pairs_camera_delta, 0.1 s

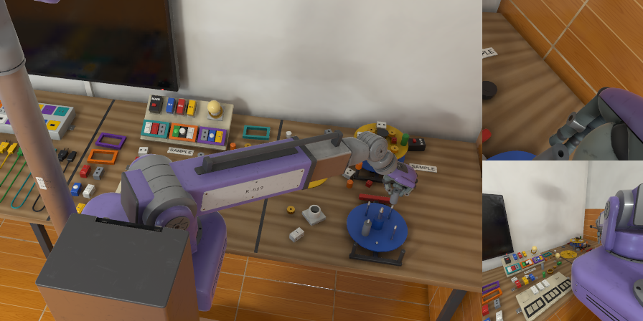R 447 87 1525, 1 69 72, 100 -4 2, 14, tips 14 32 122, 24 61 123, 6 60 123, -7 29 65, -17 31 57. Base. Camera 1312, 0 -69 -72

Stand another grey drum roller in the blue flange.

position x=-1 y=+6 z=-1 rotation rx=-0.1 ry=-1.4 rz=-1.1 grip=-13 thumb thumb_x=+1 thumb_y=+13 thumb_z=-4 index index_x=-1 index_y=-6 index_z=-1 middle middle_x=+0 middle_y=-5 middle_z=-2 ring ring_x=+0 ring_y=+0 ring_z=-1 little little_x=+0 little_y=+0 little_z=+0 | base forward=+0 left=+0 turn_left=+0.0
